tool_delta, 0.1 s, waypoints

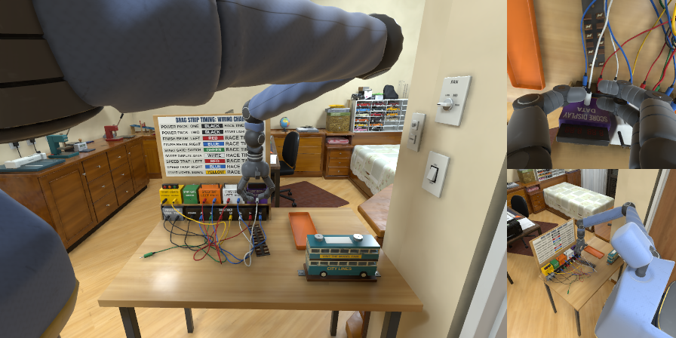R 1 425 890, 0 100 9, -100 0 -4, 17, tips 0 -20 158, 15 19 160, -15 19 160. Base. Camera 556, -1 31 95, 100 2 0

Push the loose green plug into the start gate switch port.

R528551486497496469489t500508496i500494498m500494498 B500500500
